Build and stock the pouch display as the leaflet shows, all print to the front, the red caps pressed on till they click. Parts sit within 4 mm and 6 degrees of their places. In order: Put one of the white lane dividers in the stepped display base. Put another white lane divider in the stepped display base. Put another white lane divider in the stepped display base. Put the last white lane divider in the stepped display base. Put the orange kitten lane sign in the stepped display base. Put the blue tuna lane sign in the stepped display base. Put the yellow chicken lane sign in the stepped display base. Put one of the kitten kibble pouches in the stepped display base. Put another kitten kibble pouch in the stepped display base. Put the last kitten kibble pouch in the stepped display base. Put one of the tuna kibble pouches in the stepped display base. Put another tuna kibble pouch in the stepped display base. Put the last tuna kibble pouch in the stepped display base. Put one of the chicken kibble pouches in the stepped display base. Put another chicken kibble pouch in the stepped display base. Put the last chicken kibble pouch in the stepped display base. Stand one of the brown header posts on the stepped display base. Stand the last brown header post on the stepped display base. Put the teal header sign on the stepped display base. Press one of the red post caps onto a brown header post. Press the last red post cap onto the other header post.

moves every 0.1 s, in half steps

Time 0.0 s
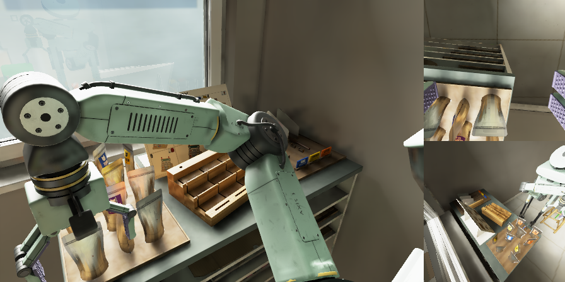C528 R454590317500600500422500437120e523565364

hold
R500494500
R500480500e500482500
R500466500e500464500
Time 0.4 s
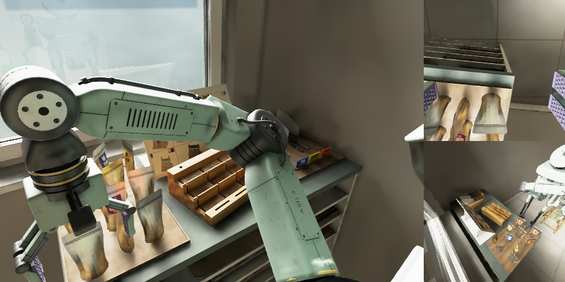C528 R454587317500600500422500437120e523563363

R500460500e502456501
R500468500e502466501
R500482500e500480500
hold
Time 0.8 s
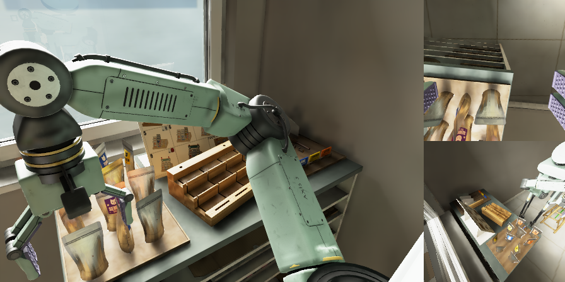C528 R454582317500600500422500437120e523556364

R500500500
hold
hold
hold
B501498500
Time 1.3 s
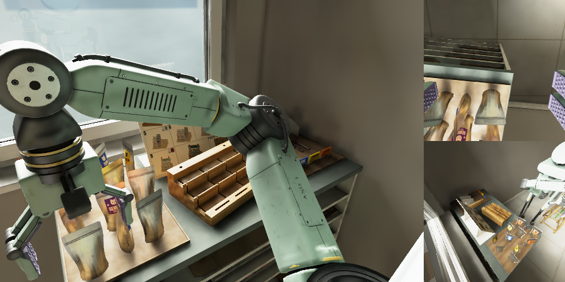C528 R454582317500600500422500437120e523556364

B503494499
B506489498
B509484497
B512480497
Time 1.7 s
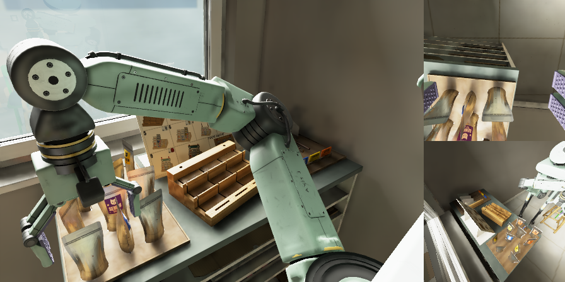C528 R457582323500600500422500438120e525556368

B514475496
B517470496
B519467495
B521463494
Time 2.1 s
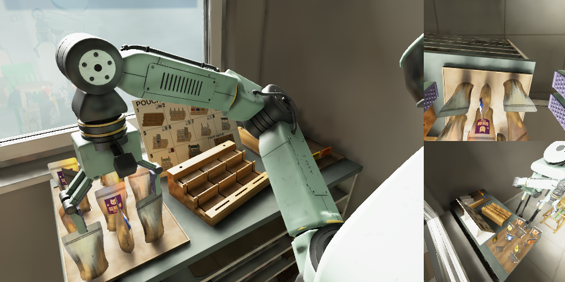C528 R463582337500600500421500439120e532556381

B522461494
B523458494
B525455493
B525454493
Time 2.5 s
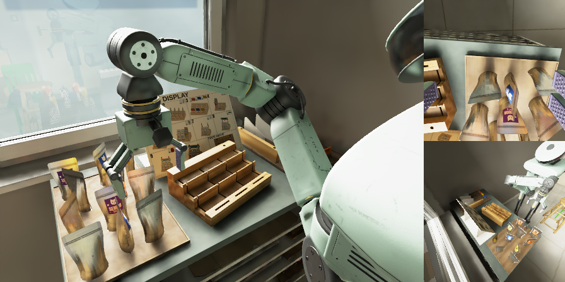C528 R473582358500600500420500440120e542556400

B525454493
B525455493
B526454493
B526455493
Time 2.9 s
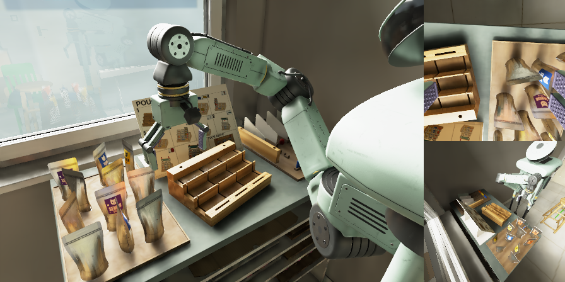C528 R483582380500600500419500442120e553556420

B525456493
B524458493
B522460494
B520463494
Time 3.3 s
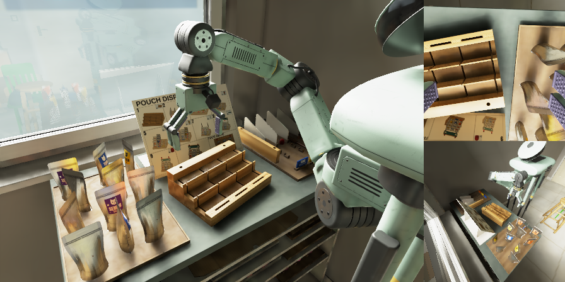C528 R493582400500600500418500443120e564556439

B518467495
B516471495
B514476496
B512479497
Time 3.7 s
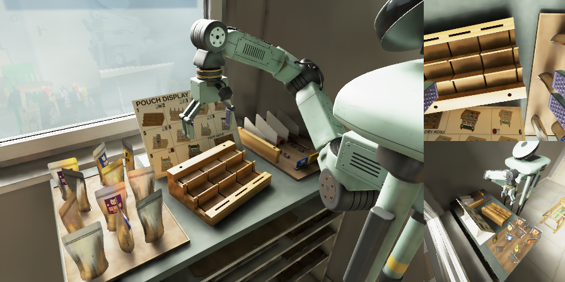C528 R500582413500600500417500444120e572556452

B509484498
B506490498
B503495499
hold
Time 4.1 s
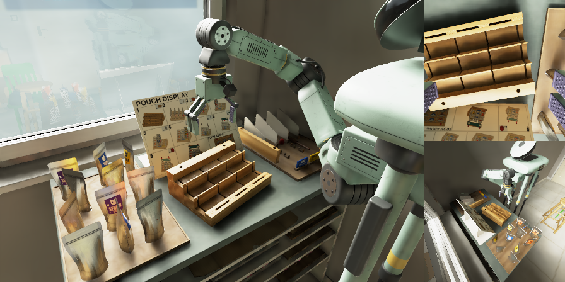C528 R502582418500600500417500445120e575556458

hold
R502500501500500500460
R506498512500496500460
R510496527500490500460
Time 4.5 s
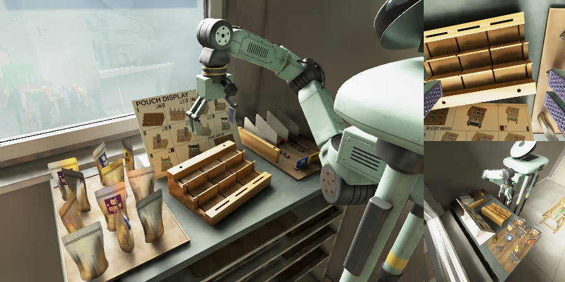C528 R503582419500600500418500443109e575557458

R519500546500474500460
R525508560500456500460
R531514567500444500460e532540524
R529516568500438500460e544524515
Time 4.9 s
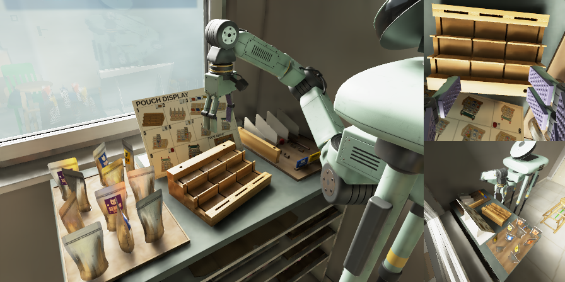C528 R508583431500600500439499420073e580564462

R529516566501436498460e549514508
R527516564501436498460e548514505
R527516564502438501462e546512504
R528518567502436501500e546514504
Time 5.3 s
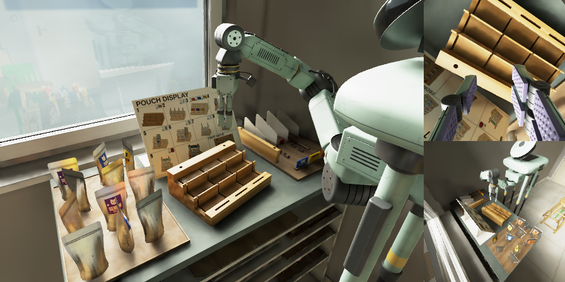C528 R513587445500600500480500402037e590568464

R527518564500438500500e540512502
R527520564501436498500e539512501
R527518564500436500500e546500494
R529520566502436501500e551484485
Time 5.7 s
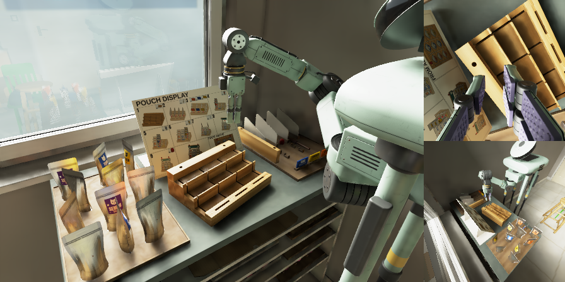C528 R519591458500600499525499403022e598570464

R529518566502436501500e549478481
R528518563503436500500e542482483
R527518562500436500500e530496492
R527520564500436500500e522514501
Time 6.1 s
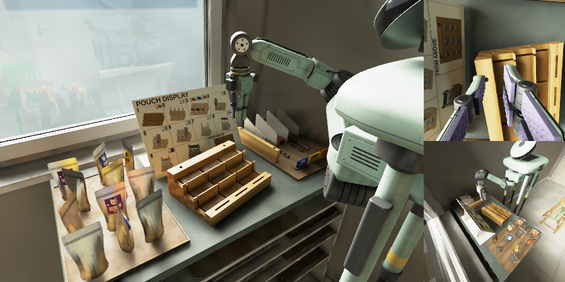C528 R524595471500600499565499424022e607567461

R528520567502436501500e521510498
R527522564502436501500e520514500
R528520563503436500500e517506497
R528522563501436498500e514506498
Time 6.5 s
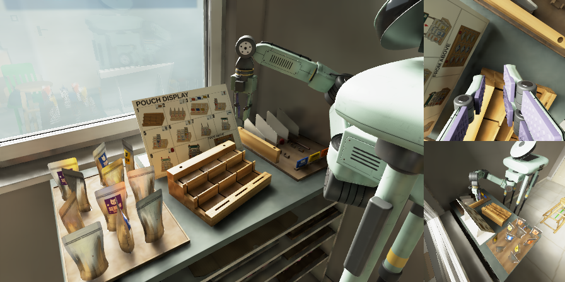C528 R529598483500600499589500455022e611570461

R527520564500436500500e509510501
R527522564500436500500e509510501
R526522563502436501500e508504499
R527522562502436501500e506510502
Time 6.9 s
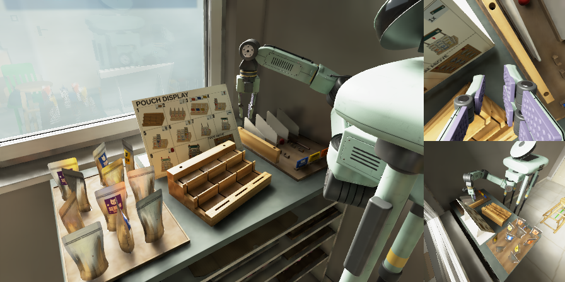C528 R535603498500600499600500504022e613571461

R528522563502436501500e501522508
R527526564503436500500e498512506
R527528564503442500500e499502502
R527528562501448498500e495506504
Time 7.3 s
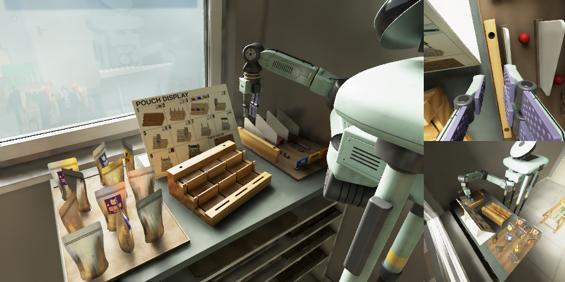C528 R541609511500600500589500545022e613574462

R521526550500466500500e496514505
R514522532500482500500
R507514515
hold
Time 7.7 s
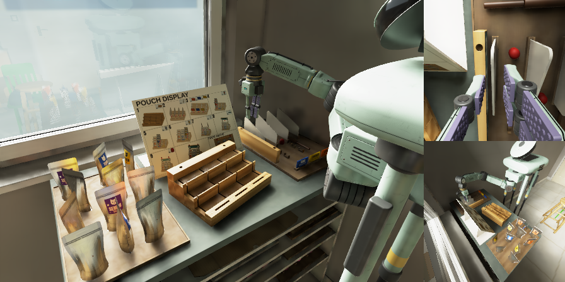C528 R544612517500600499583500556022e612576464

R500500500
hold
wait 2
R500512500502500501500
R502526501
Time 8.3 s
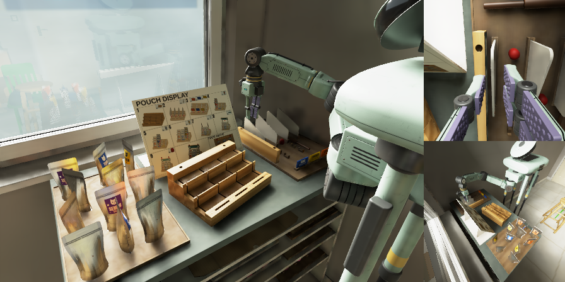C528 R544614517500600500583500556022e612576464

R502540501
R500546500
R500540500e509516501
R500526500
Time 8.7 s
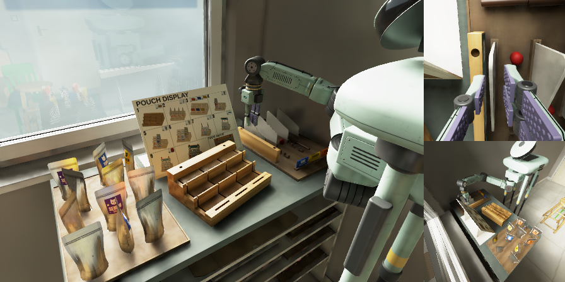C528 R544622517500600500583500555022e614581464

R500512500
hold
hold
R500498500500500500478
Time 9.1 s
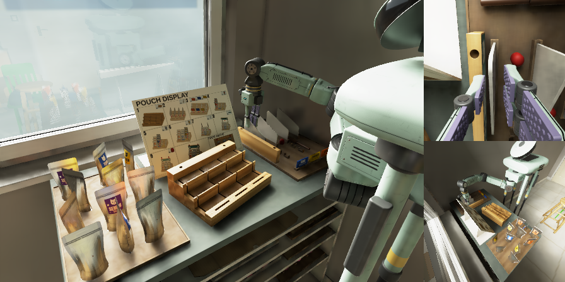C528 R544623517500600500583500555022e615581464

hold
R500500500
hold
hold
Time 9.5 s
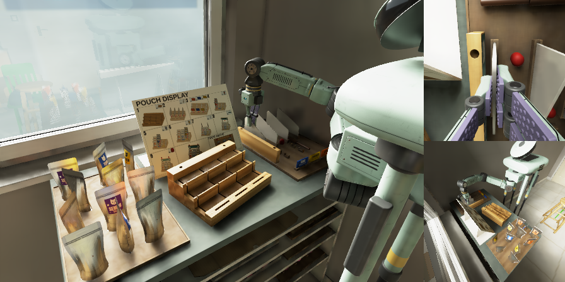C528 R544623517500600500583500555004e614581464

hold
hold
hold
hold
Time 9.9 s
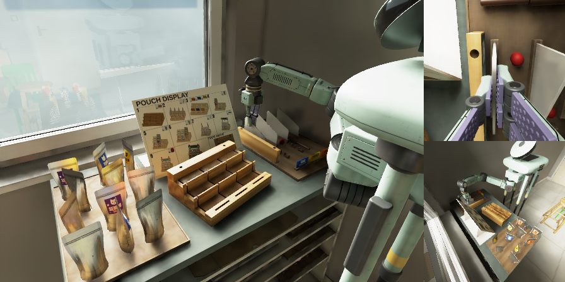C528 R544623517500600500583500555003e615581464

hold
R500490500
R500480500
R500466500
R501454498
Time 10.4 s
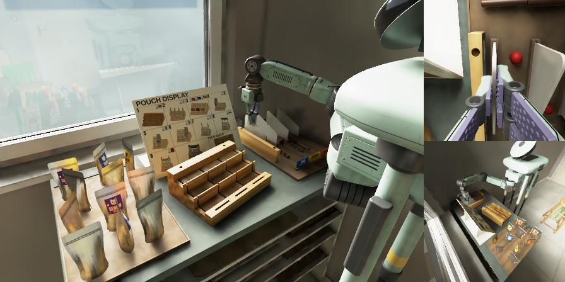C528 R544619517500600500583500555003e614580464

R500428500e486464492
R498404499500498500500e475446490
R491396486500496500500e471444489
R479402467500496500500e474450488
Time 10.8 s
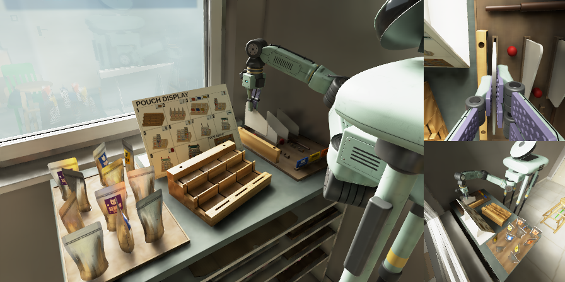C528 R543602516499600500583500557003e610571462

R462432440500496500500e485464489
R447462417500494500500e494476491
R439486404498494499500e495486494
R437496402498494499500e490490497
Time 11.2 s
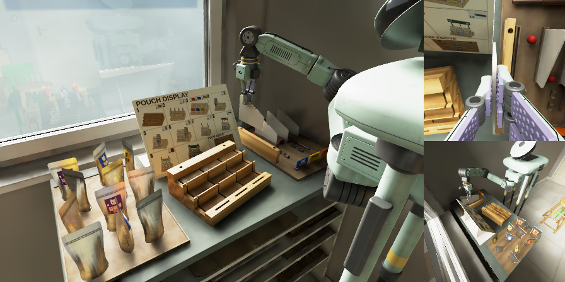C528 R535592503499600501581500559003e608565460

R437500400e486490499
R437500400499496502500e480490500
R437500400499494502500e476488500
R435502398497494500500e468486499
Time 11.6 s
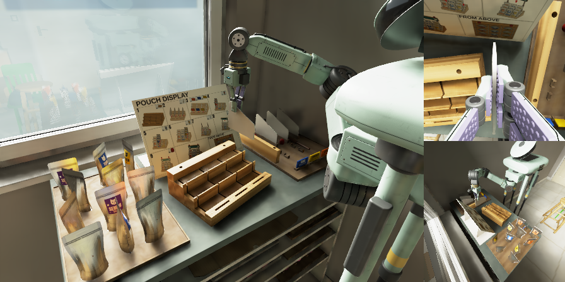C528 R522592481500600501578500562003e604562460

R435500398498494499500e460484501
R437500402e456486500
R436500401499496502500e451482496
R437502400499494502500e448482494
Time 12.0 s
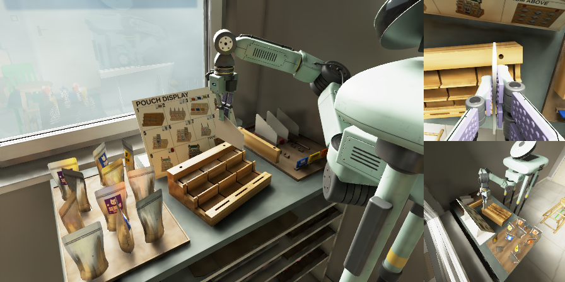C528 R509592460500600501576500565003e595559459

R437500400e434498502
R435500398497494500500e421510507
R437500402497494500500e421502499
R439500401500494500500e421494489
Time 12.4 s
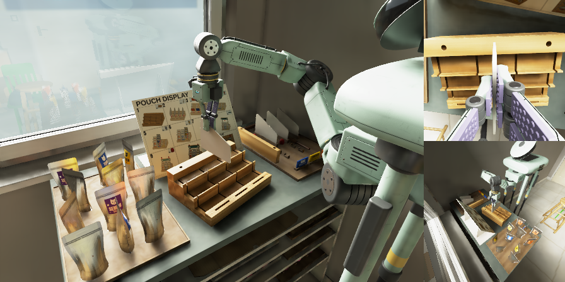C528 R496592440500600500573500568003e580558459

R439500401500496500500e411506490
R437504402500496500500e408510487
R442512410499496502500e420504481
R452518423e439498478
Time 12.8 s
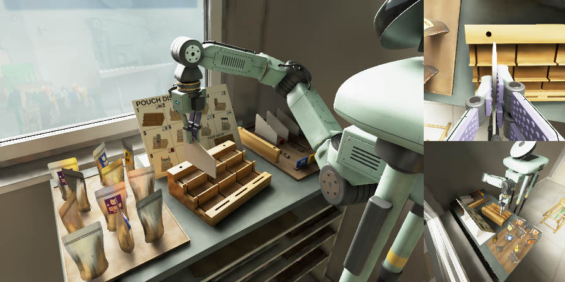C528 R484593420500600501571499570003e562558456

R471524452499498502500e464504488
R489526482e487508501
R497520498
hold
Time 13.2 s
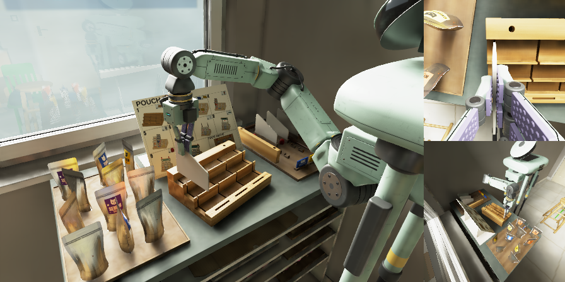C528 R480598413500600500571500571003e557559454

hold
hold
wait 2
R502504501
R503508502
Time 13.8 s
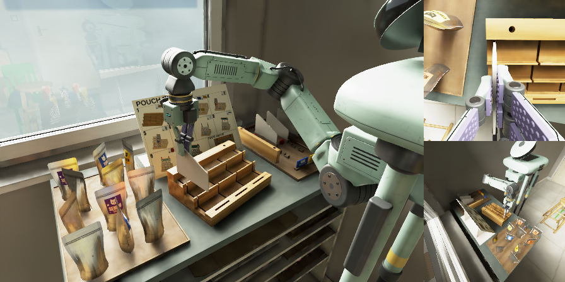C528 R480599414500600500571500571003e558560455

R502514501
R500518500499502502500
R500530500
R499542502
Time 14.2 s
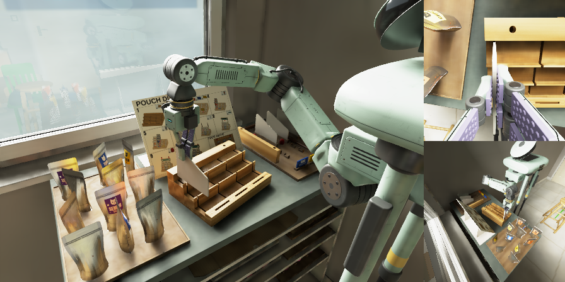C528 R481603414499600500571501570003e558562456

R498548503e501516508
R499550502
R500550500
R500550500
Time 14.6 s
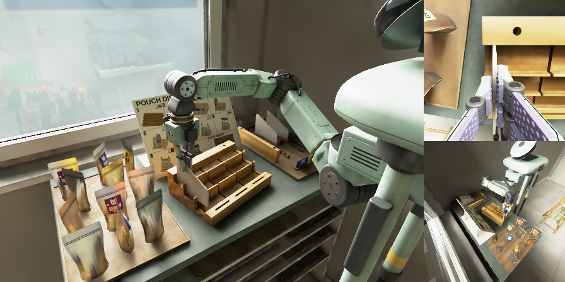C528 R480614414499600500571501570003e558566458

R499546502e500516507
R499540502
R502528501
R502518501
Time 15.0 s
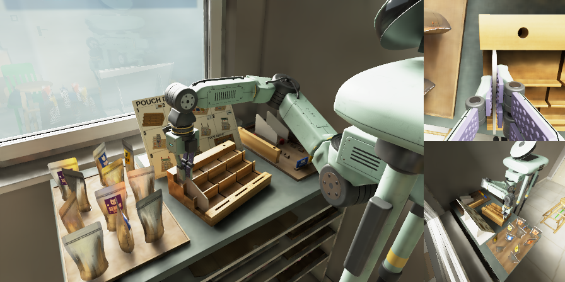C528 R480621414499600500571501570003e558569460

R502508501
hold
hold
hold
R502500501501500498516
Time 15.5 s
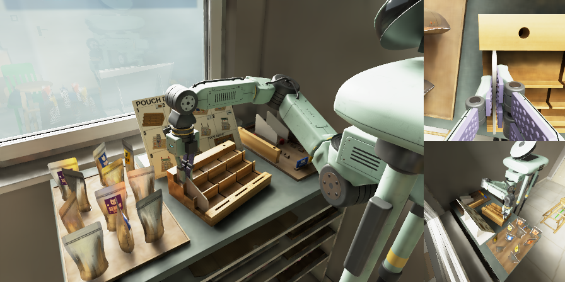C528 R480622414499600500571501570003e558570460

hold
R500500500500500500500
hold
hold
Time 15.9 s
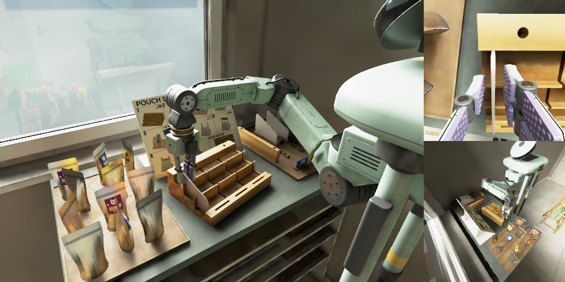C528 R480622414499600500571501570022e558570460

hold
R500490500
R500472500
R500442500e501472488
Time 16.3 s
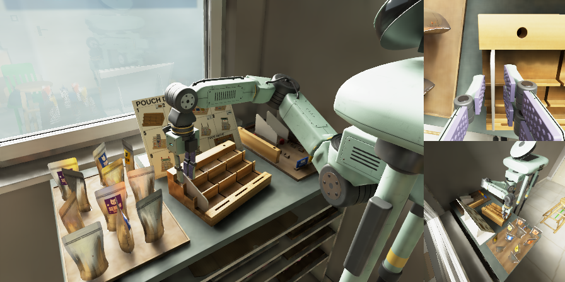C528 R480620414499600500571501570022e558569459

R500416500e501458481
R509406514500502500500e513458485
R526416536500504500500e532470496
R544440565500506500500e555486510
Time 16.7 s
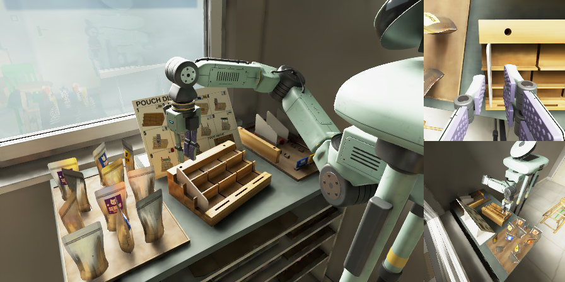C528 R482602417499600500572501569022e561562457

R559470582e572504520
R566496593500504497500e583518526
R568508594500504497500e582522523
R564510592501506498500e577524519
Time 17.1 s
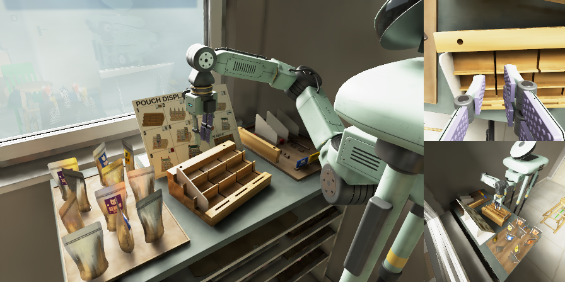C528 R494599435499600500574501567022e577564462

R566510593e580526516
R566510593500504500500e575522510
R566512593500504500500e571526507
R567510595501506498500e568520502
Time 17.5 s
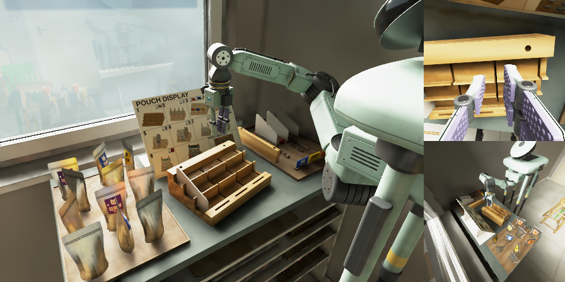C528 R508601454499600500576501565022e593570465

R567510595501506498500e570496489
R566510593501504498500e566490484
R566510590501504498500e555502488
R565510594501504498500e549516494
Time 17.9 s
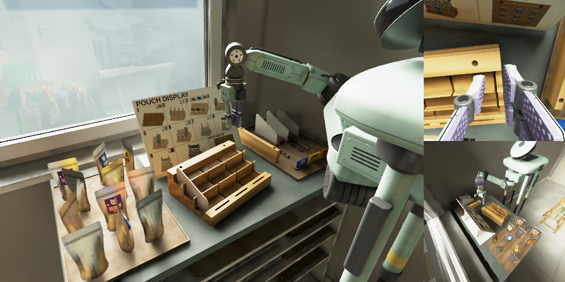C528 R521603473500600500578501562022e607570463

R565510594500506500500e541516495
R568510594e538518495
R566510590501504498500e531516495
R564510592501504498500e522514496
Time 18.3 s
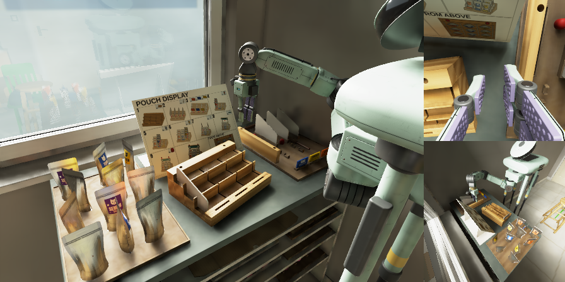C528 R535605492499600499580501560022e614574462

R565510594501506498500e517512497
R567510595e513512499
R566510593503504500500e507510500
R562514588503504500500e500508503
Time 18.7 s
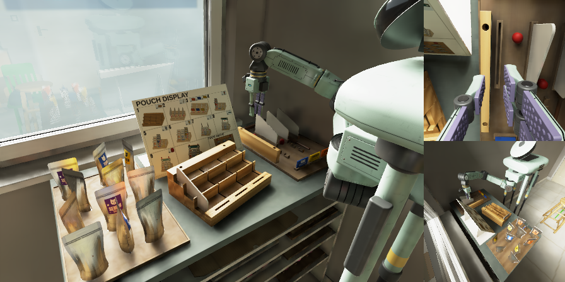C528 R546607510500600499582501558022e617576462

R559518585501504498500e496508502
R550522571
R530524544503502500500
R512518521
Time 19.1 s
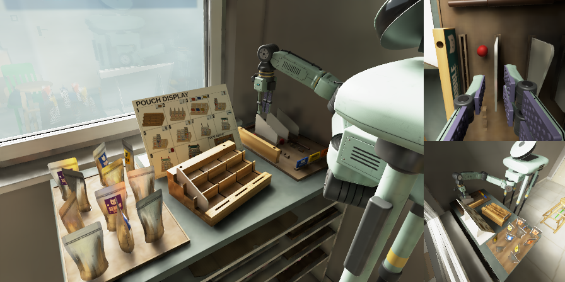C528 R558611526500600499583501555022e616579463

R501508508
R499502502
hold
R500500500
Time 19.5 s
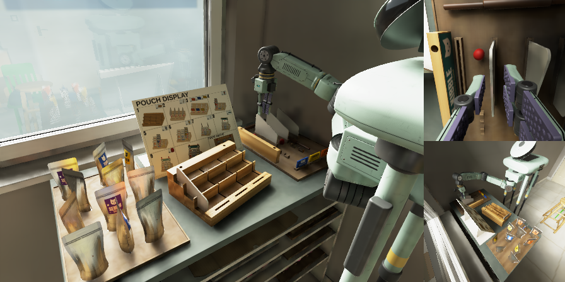C528 R558612527500600500583500555022e616579463

R500506500
R501518498
R500532497
R500544497
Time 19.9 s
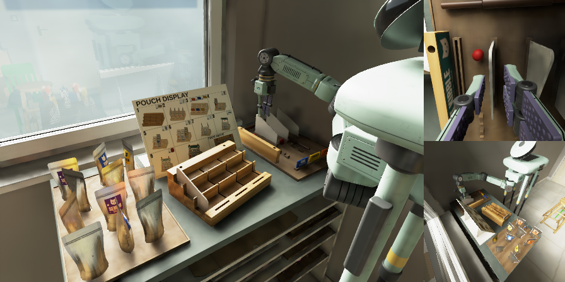C528 R558616527500600500583500555022e617581463

R501544498
R500532500e507512500
R500518500e502502501
hold
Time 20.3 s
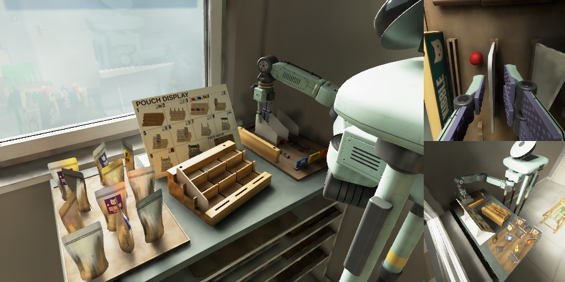C528 R558623527500600500583500555022e619584463

hold
R500500500499500502500
R500500500499500502478
hold
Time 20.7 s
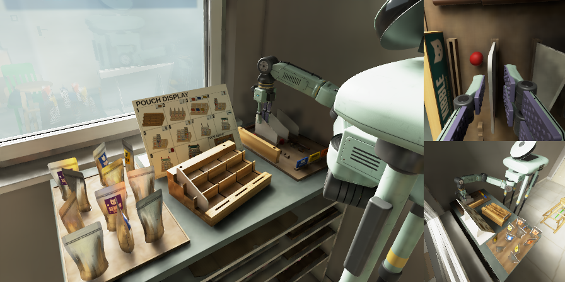C528 R559623527499600500583501555022e619585463

hold
hold
hold
hold
